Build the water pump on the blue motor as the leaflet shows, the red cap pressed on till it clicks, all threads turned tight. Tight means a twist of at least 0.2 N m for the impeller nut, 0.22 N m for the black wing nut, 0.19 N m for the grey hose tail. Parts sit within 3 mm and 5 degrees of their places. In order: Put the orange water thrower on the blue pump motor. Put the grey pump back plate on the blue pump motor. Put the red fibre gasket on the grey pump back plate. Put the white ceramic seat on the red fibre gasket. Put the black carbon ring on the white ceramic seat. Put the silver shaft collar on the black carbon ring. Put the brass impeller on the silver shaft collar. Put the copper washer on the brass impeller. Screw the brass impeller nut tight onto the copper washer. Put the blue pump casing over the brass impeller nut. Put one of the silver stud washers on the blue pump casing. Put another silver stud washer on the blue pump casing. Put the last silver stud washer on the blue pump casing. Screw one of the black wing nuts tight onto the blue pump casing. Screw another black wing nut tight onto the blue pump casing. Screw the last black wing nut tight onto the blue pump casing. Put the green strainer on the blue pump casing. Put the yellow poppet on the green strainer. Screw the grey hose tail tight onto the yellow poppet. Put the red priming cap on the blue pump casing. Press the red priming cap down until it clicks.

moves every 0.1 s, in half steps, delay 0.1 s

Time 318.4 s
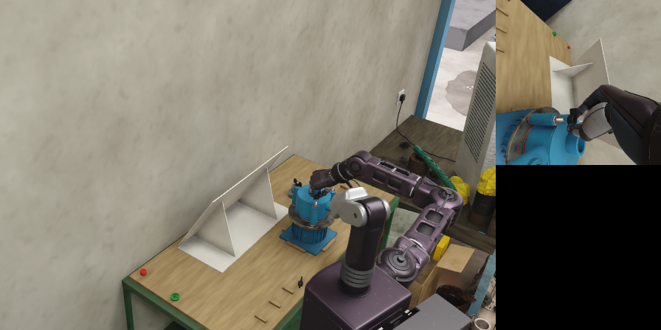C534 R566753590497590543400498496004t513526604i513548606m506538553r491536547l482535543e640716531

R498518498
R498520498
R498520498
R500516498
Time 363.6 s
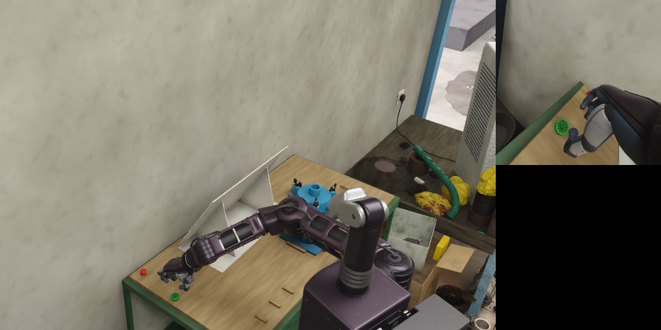C534 R458797531497600501412497547023t513514590i513564591m505536563r492534556l482532551e541726529

R505550497
R503540496
R501526496
R498512498t501504500i501495500
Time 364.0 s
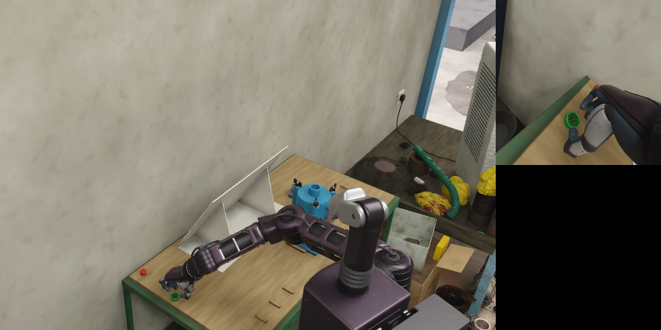C534 R459807531498600501412497547023t513514590i513564591m505536563r492534556l482532551e541733527

R500504498
R500502498i500495500
Rt500502500i500495500
Ri501495500
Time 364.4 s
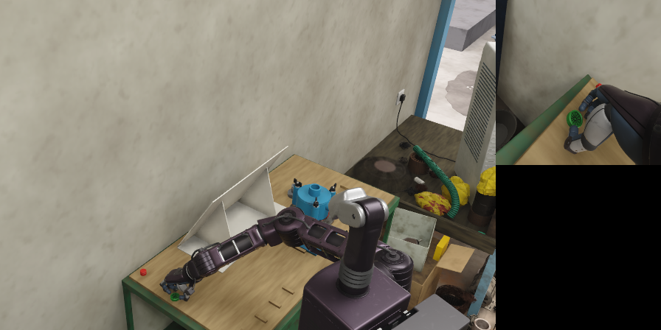C534 R459808531498600501412497547017t514518590i514559591m505536563r492534556l482532551e541734527

Rt500503500i501495500
Rt500503500i500495500
Rt500501500i500499500
Rt500503499i500497498m500500498r500500498l501501498
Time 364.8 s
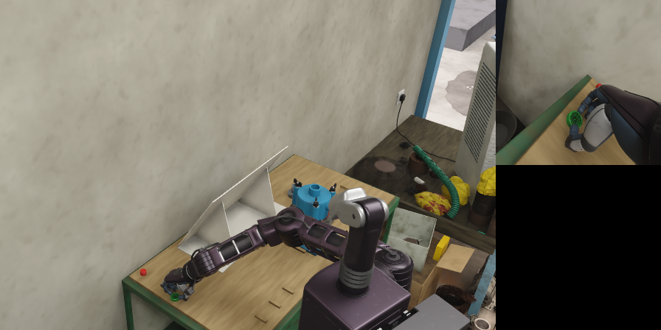C534 R459808531497600501412497547013t514520591i514555592m505536563r492534556l482532551e541734527

Ri501496498m500500497
Rt501504499i501494498r500500497l501500498
Ri501494498m500500497l500500498
Rm500500497r500500498l500500498
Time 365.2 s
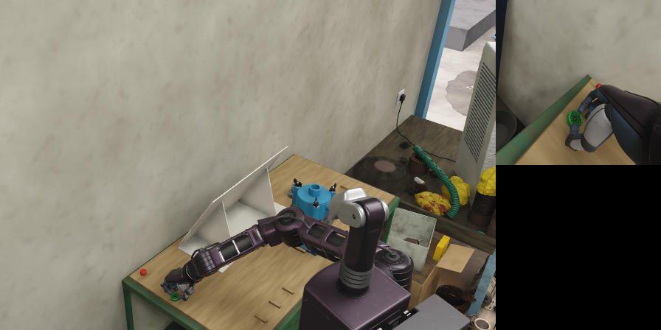C534 R459808531497600501412497547013t514521591i514556592m505536560r492534553l483533548e541734527

Rt500504498r500500498l500500498
R502488498m500500497r500500498l500500498e496482501
R504464501e502464509
R511432506r500501498l500501498e516450523
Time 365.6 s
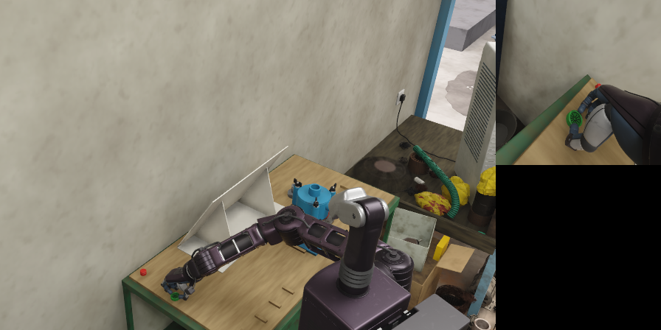C534 R459806531497600501412497547013t514521591i514556592m505536556r492534551l482533546e541733527

R524408515m500501499e530436534
R535396521
R540390526
R543392529m500500499r500501499
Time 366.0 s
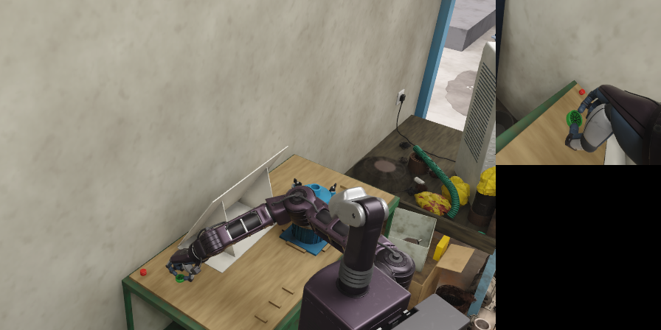C534 R464788535497600501412497547013t514521591i514556592m505537555r492534549l482534544e546721533

R543390529e553420522
R544390527
R542390526
R543390529
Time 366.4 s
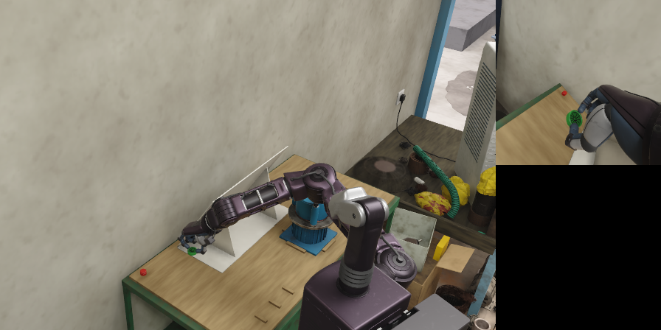C534 R473767541497600501412497547013t514521591i514556592m506537554r492535548l482534544e558705538

R545394531
R553402534
R565416543e572462507
R580440552e582474509
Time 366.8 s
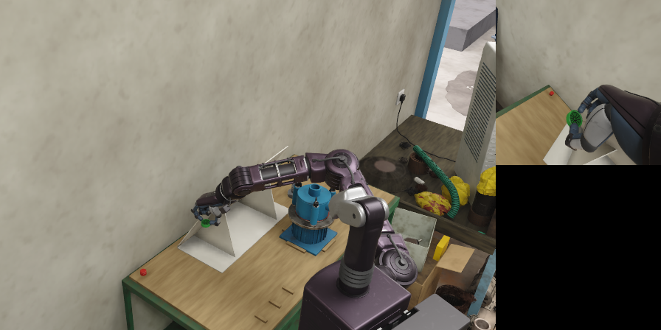C534 R483746548497600501412497547013t514521591i514556592m506537554r492535548l482534544e570695540

R589466559
R594490562
R597502567
R598510565e588522506
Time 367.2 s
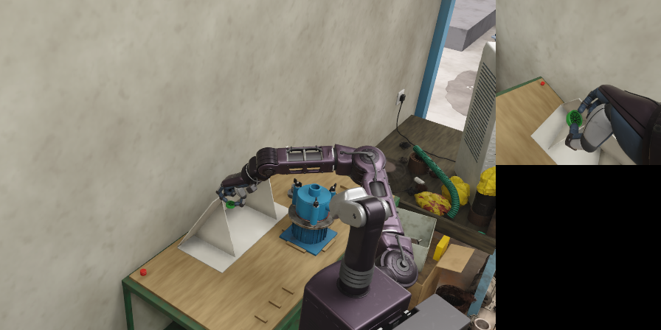C534 R501740560497600501412497547013t514521591i514556592m506537554r492535548l482534544e587693542

R596512563
R596514563
R596514565
R597514567t499503498
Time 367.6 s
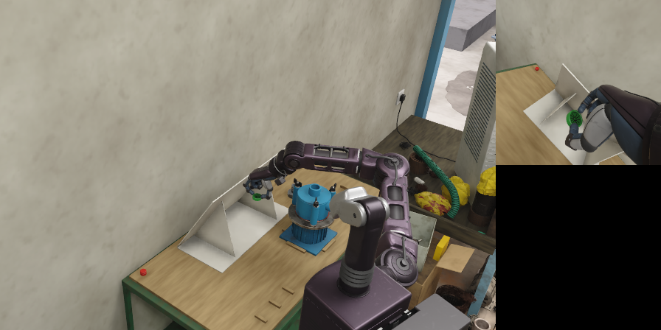C534 R521743574497600501411497546013t514521591i514556592m506537554r492535548l482534544e605699543

R596514565e559524489
R596514565e553522488
R596512565e545522488
R596512563e539522489
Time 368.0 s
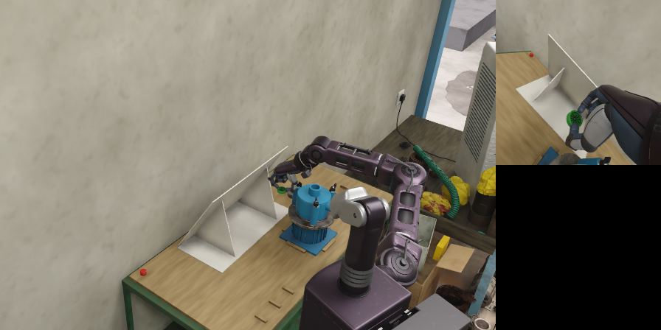C534 R540746588497600501412497547013t514521591i514556592m506537554r492535548l482534544e617704542

R596512563
R589512559
R578512553
R563508542
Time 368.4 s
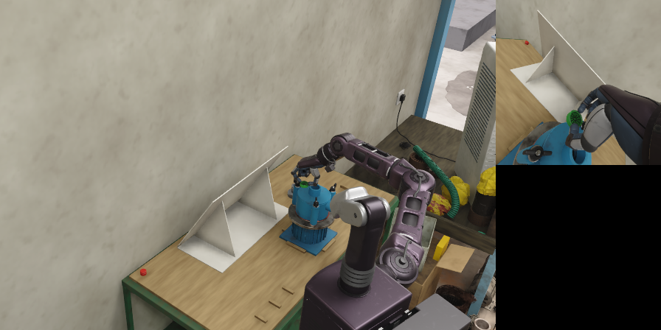C534 R559749601497600501412497547013t514521591i514556592m506537554r492535548l482534544e623709540

R547506531
R529502518
R513500507
hold
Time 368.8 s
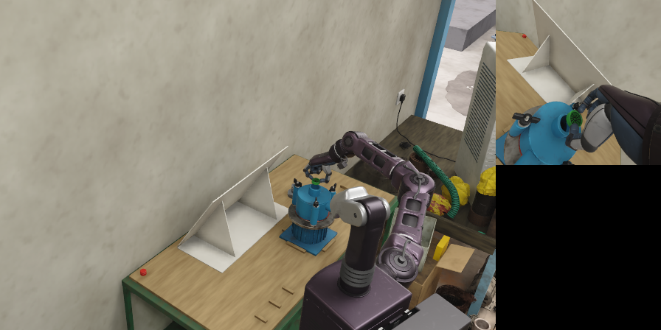C534 R568750607497600501412497546013t514521591i514556592m506537554r492535548l482534544e623711540

hold
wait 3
R496498497
hold
hold
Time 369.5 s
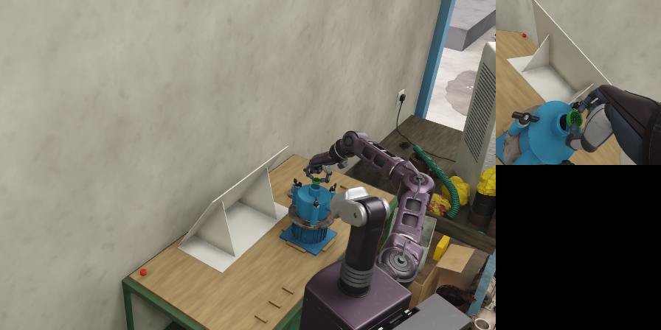C534 R568750607497600501412497547013t514521591i514556592m506537554r492535548l482534544e623711540

hold
R499504496500500502500
R499510496498500502500
R501514496498500502500
R501516496
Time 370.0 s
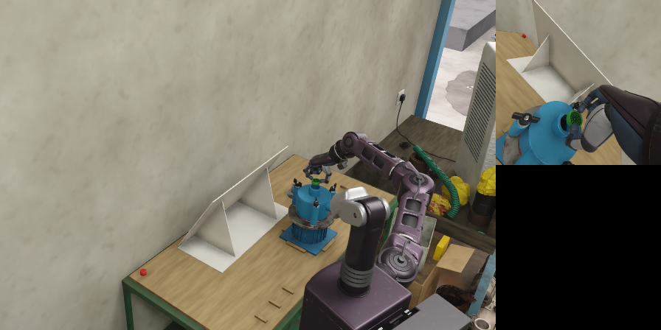C534 R568751607497600500412497547013t514521591i514556592m506537554r492535548l482534544e623712540

hold
R498504498
hold
hold
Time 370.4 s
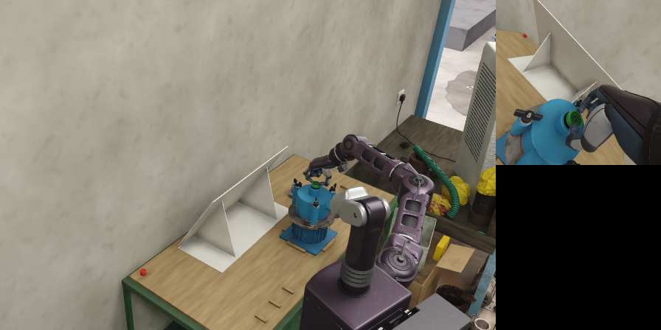C534 R568753607496600500412497547013t514521591i514556592m506537554r492535548l482534544e623713540

hold
R499500496
R499502496
R501504496
R500504498
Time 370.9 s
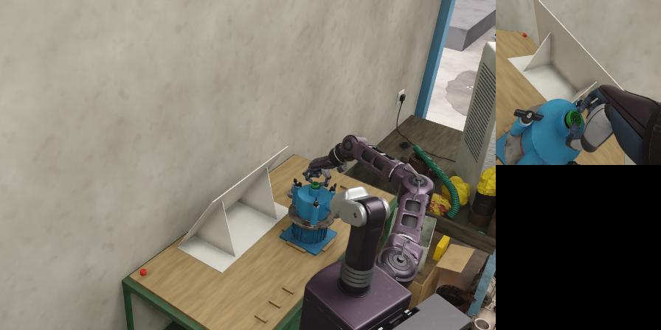C534 R568754607496600500412497547013t514521591i514556592m506537554r492535548l482534544e623713540

R498506498
R498506498
R499506496
Rt499502499i501495498
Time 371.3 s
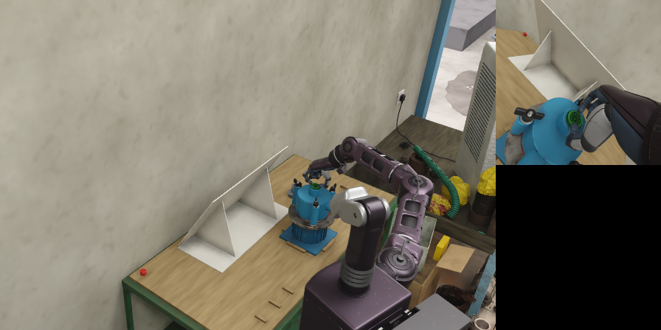C534 R568755607496600500412497547013t514521591i514556592m506537554r492535548l482534544e623713540

Rt500501500i501498500
R498500498t500499500i500501500
Rt500496500i499503500
Rt500494500i499506500
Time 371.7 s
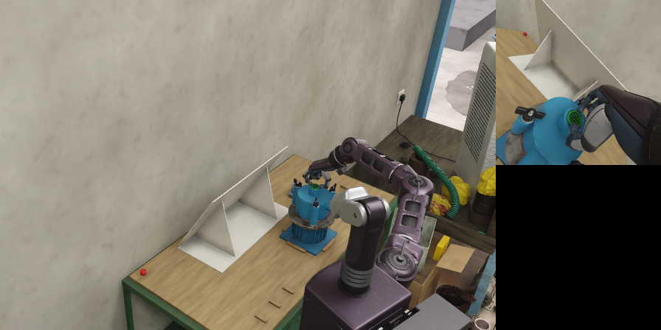C534 R568756607496600500412497547013t514520591i515556592m506537554r492535548l482534544e623714540

Ri499507500m500499504r500499502l500500502
Rm500500505r500498503l500499503
Ri500502499m500500505r500499505l500499502
Rm500500504l500500501
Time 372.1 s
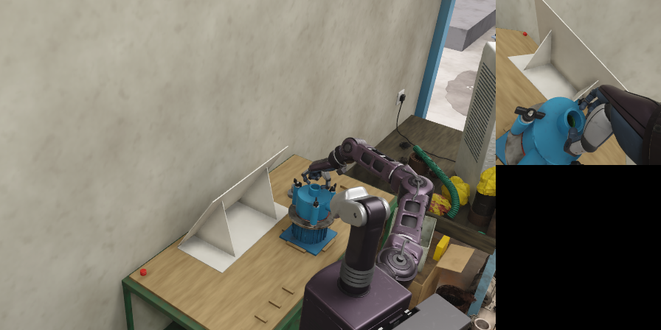C534 R568756607496600500412497547022t513515591i514563592m506537558r492534551l482533546e623714540

Rt500500499m500500503r500501503l500500501
Rm500500502r500500502
Rl500500501
Rm500500501l500500501
Rl501499503
R501492496500500498500
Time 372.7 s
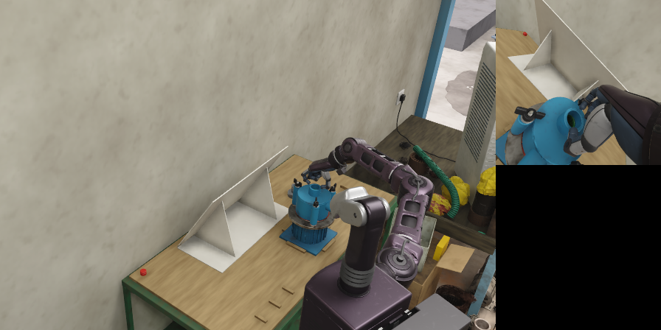C534 R568756607496600500412497547022t514515590i514563591m505536562r492534555l482533548e623714540

R498480498501500494500l500500501
R498470498501500492500
R496466497e492478500
R499474496
